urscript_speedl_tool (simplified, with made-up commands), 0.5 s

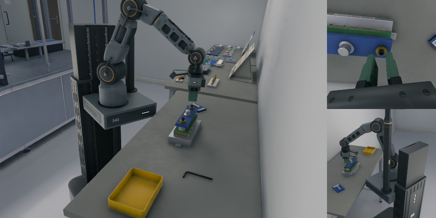R 156 373 973, 0 100 -1, 7 1 100, 19. Base. Camera 520, 2 41 91, 100 -6 0

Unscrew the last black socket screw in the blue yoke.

speedl(in_tool([-0.004, -0.001, 0.059, 0.00, -0.01, 0.00]), a=5)
rq_move(203)
set_base([0.000, 0.000, 0.000])
